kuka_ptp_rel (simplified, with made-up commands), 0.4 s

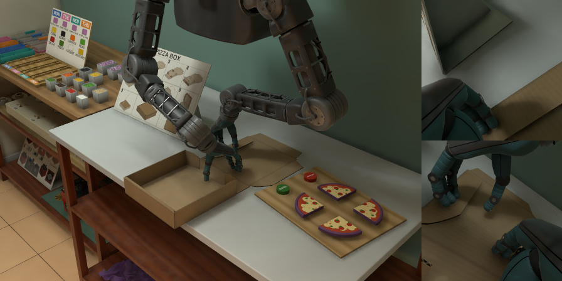R joints 18 6 -85 84 57 -81 -97, 95 92 875, -1 2 -100, -99 15 2, 96, tips 16 -10 123, 21 104 125, 4 107 125, -13 105 121. L joints -7 34 -90 117 -6 -64 -1, -18 21 889, 0 31 -95, 2 95 31, 46, tips 15 -15 124, 21 -76 125, 4 -77 125, -13 -79 122. Torso joints 593. Base. Camera 1133 1084 1793, -62 -62 -49, -71 71 0

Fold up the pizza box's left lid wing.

R: PTP_REL {A1 0.01, A2 0.16, A3 0.01, A4 0.13, A5 0.01, A6 -0.03, A7 0.00}
R: GRIP(85.0)
R: SET_thumb({thumb_x -0.7, thumb_y 0.9, thumb_z 0.1})
R: SET_middle({middle_x 0.3, middle_y -2.3, middle_z -0.1})
L: PTP_REL {A1 -0.15, A2 1.24, A3 -0.22, A4 3.87, A5 -0.01, A6 5.35, A7 -0.14}
L: GRIP(52.2)
L: SET_index({index_x 0.0, index_y -2.7, index_z 0.3})
L: SET_middle({middle_x 0.0, middle_y -1.8, middle_z 0.2})
